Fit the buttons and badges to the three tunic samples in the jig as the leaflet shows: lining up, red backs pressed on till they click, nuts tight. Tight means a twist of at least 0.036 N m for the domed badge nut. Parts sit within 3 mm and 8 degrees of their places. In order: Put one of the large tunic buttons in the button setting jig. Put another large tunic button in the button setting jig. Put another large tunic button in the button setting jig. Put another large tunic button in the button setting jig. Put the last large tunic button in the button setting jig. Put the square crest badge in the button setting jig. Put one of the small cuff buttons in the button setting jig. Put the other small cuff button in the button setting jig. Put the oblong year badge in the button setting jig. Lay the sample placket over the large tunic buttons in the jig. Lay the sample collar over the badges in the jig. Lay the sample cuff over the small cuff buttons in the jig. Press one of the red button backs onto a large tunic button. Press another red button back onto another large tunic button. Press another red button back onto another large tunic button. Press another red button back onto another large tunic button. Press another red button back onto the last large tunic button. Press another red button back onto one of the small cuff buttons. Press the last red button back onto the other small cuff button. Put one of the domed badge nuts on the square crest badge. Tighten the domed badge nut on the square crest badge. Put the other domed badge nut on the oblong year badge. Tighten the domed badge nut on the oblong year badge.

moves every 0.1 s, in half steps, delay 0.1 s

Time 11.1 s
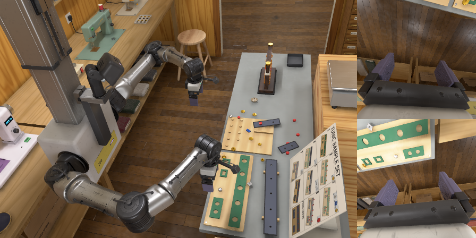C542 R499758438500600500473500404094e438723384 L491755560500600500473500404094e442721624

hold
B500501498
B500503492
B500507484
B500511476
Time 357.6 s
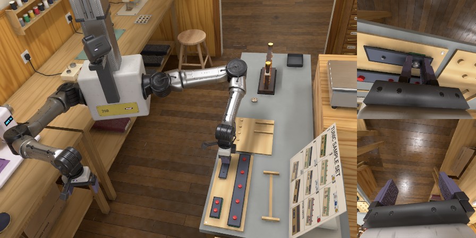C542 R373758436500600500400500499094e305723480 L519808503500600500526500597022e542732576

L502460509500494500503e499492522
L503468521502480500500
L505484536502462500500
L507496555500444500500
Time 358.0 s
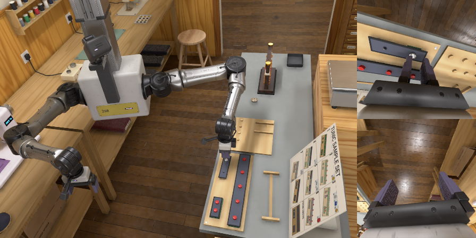C542 R373758436500600500400500499094e305723480 L520801506500600500515500599022e541730580

L509500570500428500500
L511500579500420500500e481470569
L511500579500418500500e477472575
L511500579500418500500e473470576
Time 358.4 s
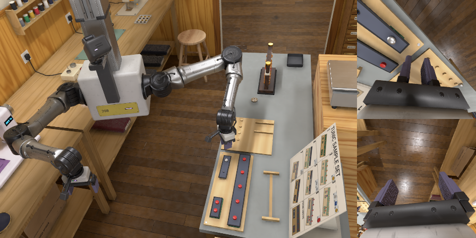C542 R373758436500600500400500499094e305723480 L522801522500600500461500592025e539724593

L511500579500418500500
L511500579500418500500
L513500580502418500500e462472569
L511500579502418500500e459478568
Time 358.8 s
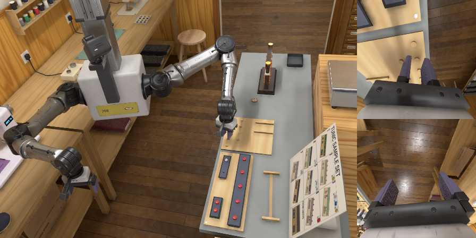C542 R373758436500600500400500499094e305723480 L525801539500600500415500552025e532717609

L511500581500418500500e454478569
L511500581500418500500e451480566
L511500579500418500500e447482563
L511500579500418500500e443486562
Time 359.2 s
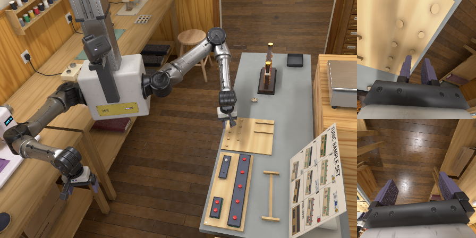C542 R373758436500600500400500499094e305723480 L527801557500600500400500492025e522712624

L511500579500418500500e445486556
L511500579500418500500e445478548
L512500577500420500500e457446516
L511502571502428500500e472424487
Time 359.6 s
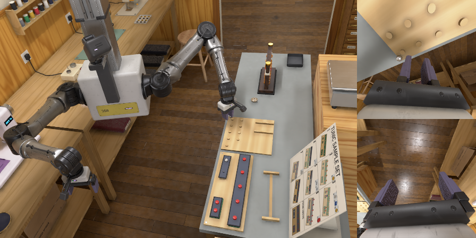C542 R373758436500600500400500499094e305723480 L530801574500600500424500435025e510708637

L510502558502440500500e483432477
L507506539500458500500e493454478
L503510521500478500500e505474479
L500514508500492500500e513486481
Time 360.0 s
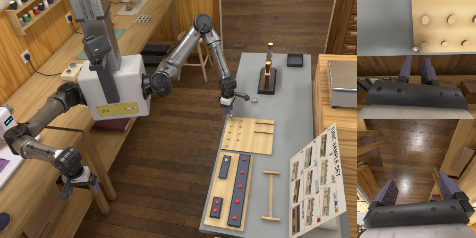C542 R373758436500600500400500499094e305723480 L531802585500600500455500410025e505695633

L500514502e515492481
L500512500500500500500e513492481
L500508500e511492480
L500506500e511490480
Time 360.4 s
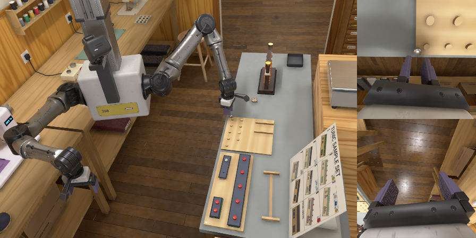C542 R373759436500600500400500499094e305723480 L531805586500600500457500409025e508693629

Le511488482
hold
hold
hold
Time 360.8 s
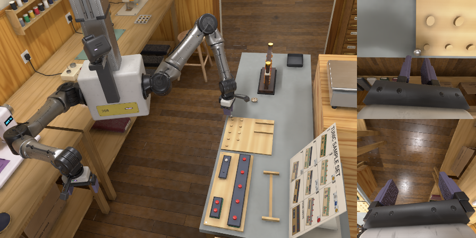C542 R373758436500600500400500499094e305723480 L532805586500600500457500410025e510691625

hold
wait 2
L502504500e508494483
L504508501e514492475
L504516499e520496470
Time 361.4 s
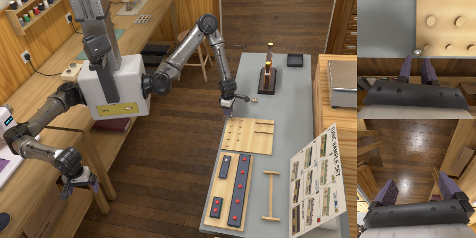C542 R373758436500600500400500499094e305723480 L532806586500600500457500410025e511690624

L500524498e522506477
L498526500
L500522502
L500516500
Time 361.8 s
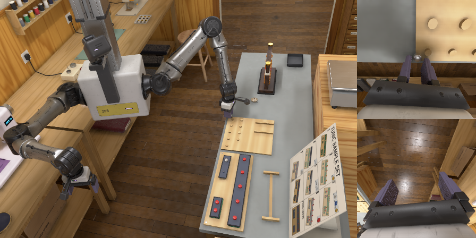C542 R373758436500600500400500499094e305723480 L532810586500600500457500410025e515691619

L502508500
hold
hold
L498500500500500500487
hold
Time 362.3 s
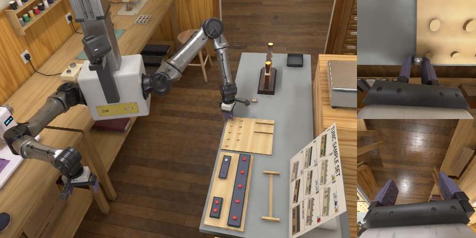C542 R373758436500600500400500499094e305723480 L532812586500600500457500410025e516693619

hold
hold
hold
hold
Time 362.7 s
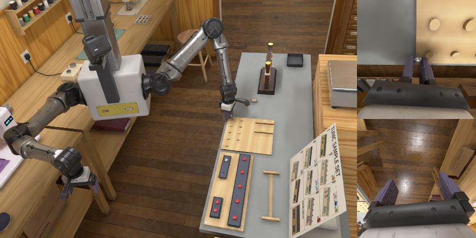C542 R373758436500600500400500499094e305723480 L532812586500600500457500410016e516693619

L500498500500500500495
L500488500
L500474500
L500454500
L501440496500498500500
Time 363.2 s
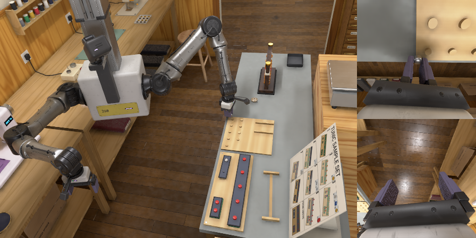C542 R373758436500600500400500499094e305723480 L532808586500600500457500410016e515691619

L498452483500494500500
L494476466500488500500
L488492439500480500500
L485498418500472500500e534510461
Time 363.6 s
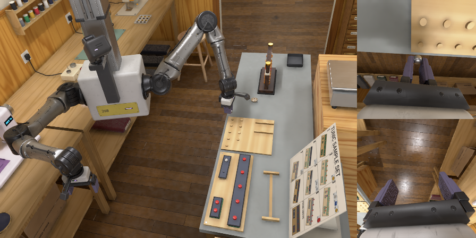C542 R373758436500600500400500499094e305723480 L531799580500600500464500407016e510684619

L483500403500468500500e544520457
L480500396498466500500
L481502394498464500500
L479502394500462500500
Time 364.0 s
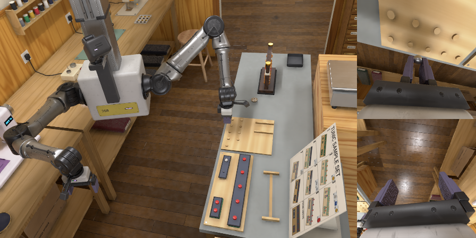C542 R373758436500600500400500499094e305723480 L527799559500600500487500401016e519687609

L479500394500462500500
L481500392498464500500
L481500394498464500500e545562449
L481500394500464502500
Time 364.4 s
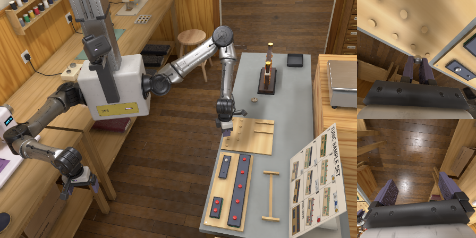C542 R373758436500600500400500499094e305723480 L523800536500600501515500401016e529696596

L481500394500464500500
L479500394498464500500
L479500394498464500500
L481500394500462500500
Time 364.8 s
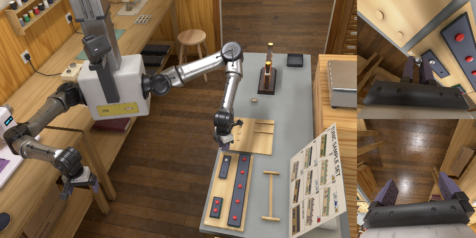C542 R373758436500600500400500499094e305723480 L518799512500600500542500409016e538712583

L480502396500464500500
L481502401498466500500
L484502416498472500500
L489504437500478500500
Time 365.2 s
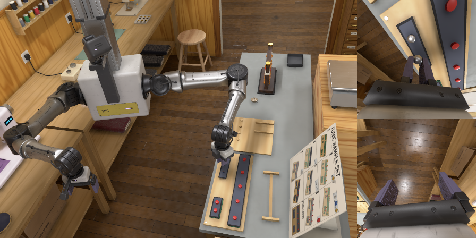C542 R373758436500600500400500499094e305723480 L514800490499600500564501423016e542733567

L495510464500488498500
L498512483499494498500
L499512496
L500510500
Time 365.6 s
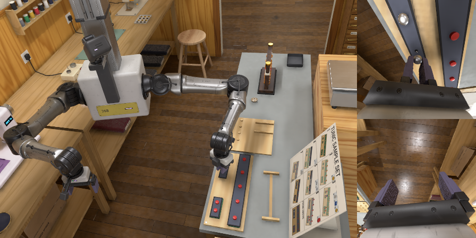C542 R373758436500600500400500499094e305723480 L513802483500600500571500429016e541744559

L500508500
L500506500
hold
hold
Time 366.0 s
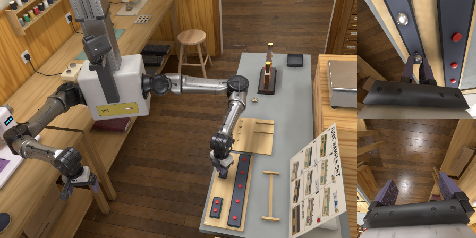C542 R373758436500600500400500499094e305723480 L513803483500600500571500429016e541744559

L500500500
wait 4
L498502501
L497504503
L498508501
L500514500
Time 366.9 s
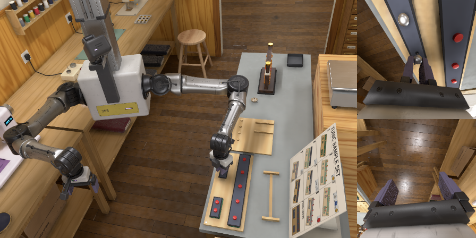C542 R373758436500600500400500499094e305723480 L513804484500600500571500429016e541744559

L500518500
L500518500
L500514500
L500510500
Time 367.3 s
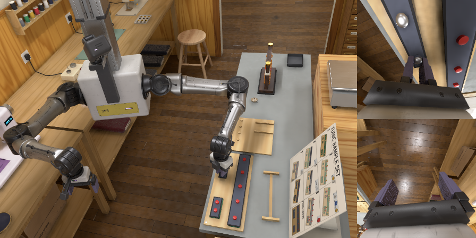C542 R373758436500600500400500499094e305723480 L513808484500600500571500429016e541746559

L500506500
L500504500
hold
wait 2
L500504500500506500500
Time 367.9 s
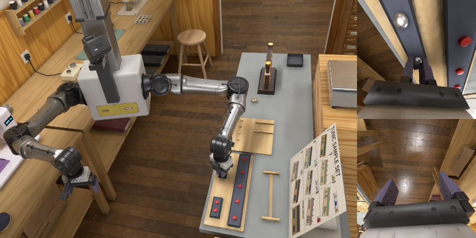C542 R373758436500600500400500499094e305723480 L513809484500600500571500429016e541746559

L497504503500528500500
L495502505500556500500
L494502509500586500500
L495502513501606502500
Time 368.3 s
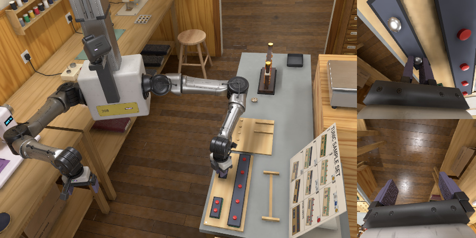C542 R373758436500600500400500499094e305723480 L512809484500600500554500416016e541746559

L499502514501612502500
L501504515500614500500
L503504513500614500500
L505502514500614500500
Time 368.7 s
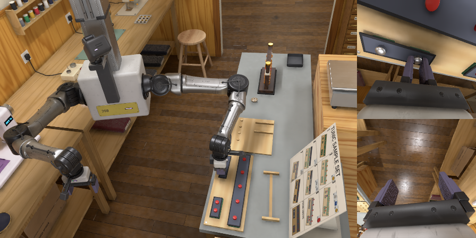C542 R373758436500600500400500499094e305723480 L512809487500600500474499403016e541744561

L507502512500614500500
L510502509502614500500
L511502507502612500500
L511502505500614500500
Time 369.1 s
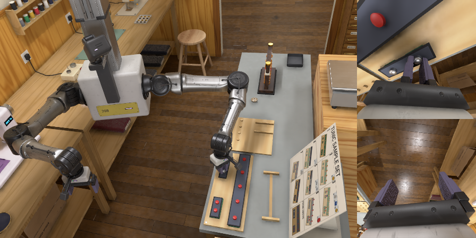C542 R373758436500600500400500499094e305723480 L514809489499600500410499457016e542741563

L512502501500614498500
L513502499500614498500
L511502497500614500500
L510502494500614500500
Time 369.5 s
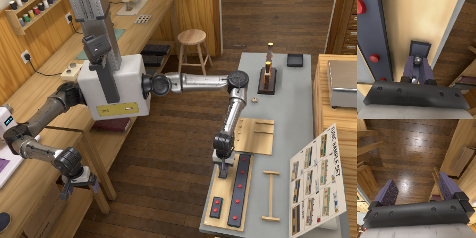C542 R373758436500600500400500499094e305723480 L516809489500600500408500540016e542740563

L508502492500614500500
L507502489500614500500
L503502488498614500500
L501502488498614500500
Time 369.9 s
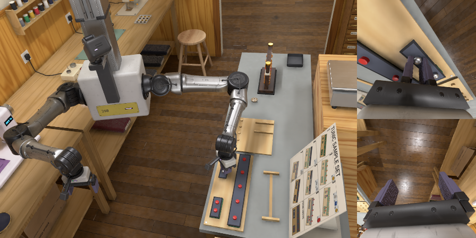C542 R373758436500600500400500499094e305723480 L518809487499600501471499596016e541742562

L499502489500614500500
L497502489500614500500
L494502490498614500500
L492502492498614500500e499504489
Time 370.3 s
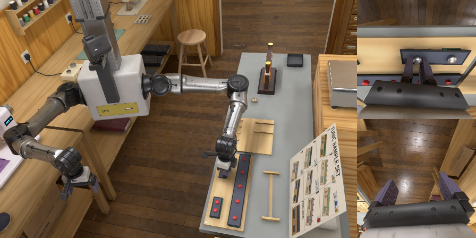C542 R373758436500600500400500499094e305723480 L518809484499600501554500584016e541745560

L489502493500614500500
L489502495500610500500
L488502499498594501500
L490502500498574501510
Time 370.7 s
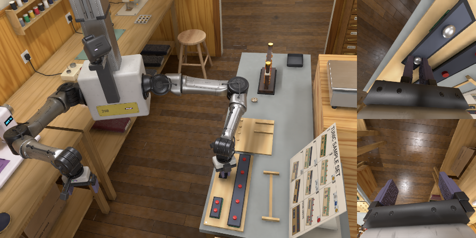C542 R373758436500600500400500499094e305723480 L516809483500600501599500515016e541746558

L494502501500542500506
hold
hold
L502500499500494500500
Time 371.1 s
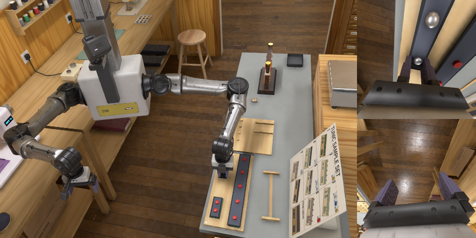C542 R373758436500600500400500499094e305723480 L514809483500600500598500480026e541746558

L504498499500470500500
L506498499500442500500
L510500502500414500500
L512500503500394500500
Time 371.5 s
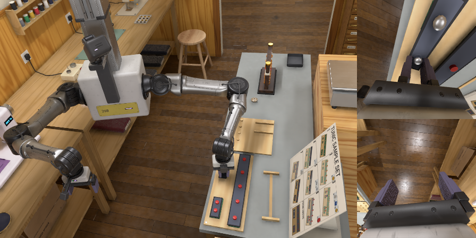C542 R373758436500600500400500499094e305723480 L515809483500600501600500503022e541746558

L513500505500386500500
L510500509500384500500
L507500512500384500500
L505500512500386500500
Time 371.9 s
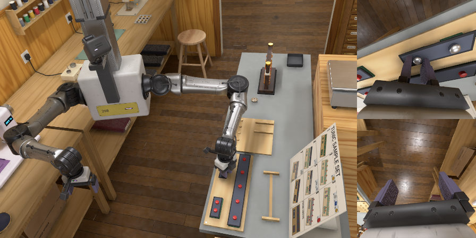C542 R373758436500600500400500499094e305723480 L517809484500600500565500576022e541745560

L503500511500386500500
L501500513500384500500
L497498514502384500500
L495498513502384500500
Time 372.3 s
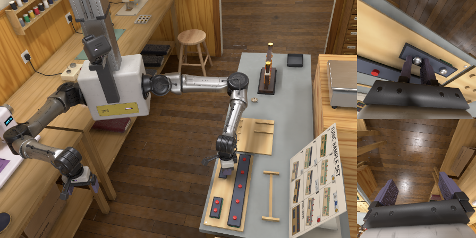C542 R373758436500600500400500499094e305723480 L518809487500600500484500599022e541742562

L491500510500384498500
L490500508500384500500
L488500505500384500500
L489500503502384500500
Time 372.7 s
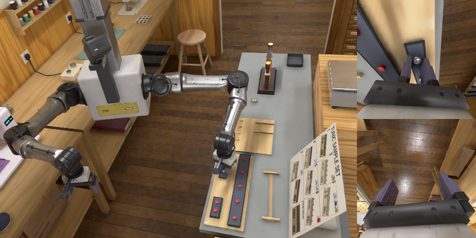C542 R373758436500600500400500499094e305723480 L516809489500600500414500551022e542740563

L487500501500386500500
L486500499500386500500
L487500495500384500500
L489500493500384500500
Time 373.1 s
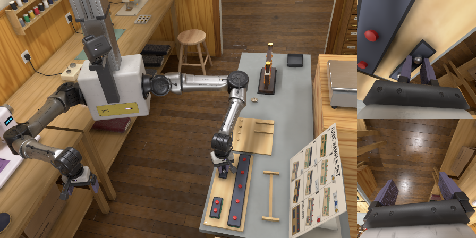C542 R373758436500600500400500499094e305723480 L514809489500600500405500467022e542741563

L492500490500384500500
L493500488500386500500
L495500486500386500500
L499500487500384500500e499506489
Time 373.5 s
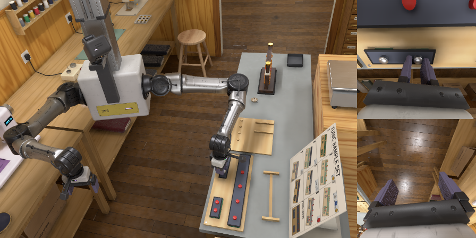C542 R373758436500600500400500499094e305723480 L512809487500600500464500407022e541744561

L503500488500384500500
L505500487500388500500
L504500491500404500500
L504498493500426500490
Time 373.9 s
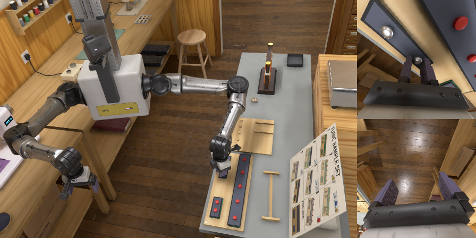C542 R373758436500600500400500499094e305723480 L512809484500600500548500412022e541746559

L503500497500458500500
hold
hold
hold
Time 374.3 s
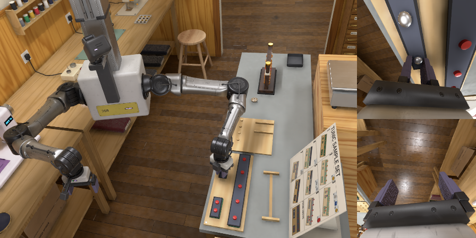C542 R373758436500600500400500499094e305723480 L513809483500600500575500434019e541747558

hold
hold
L500500500500500500495
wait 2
L497500503500528500500
L495502505500562500500
